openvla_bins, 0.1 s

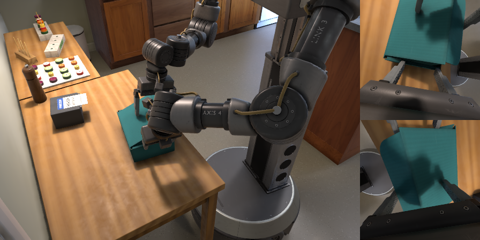R -90 -35 990, -10 82 56, -92 13 -37, 110. L -67 70 901, -16 38 91, 93 -24 26, 76. Base. Camera 707, -2 -76 -65

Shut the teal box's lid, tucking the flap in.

123 129 126 128 127 130 225 128 128 128 128 128 128 175 128 128 128
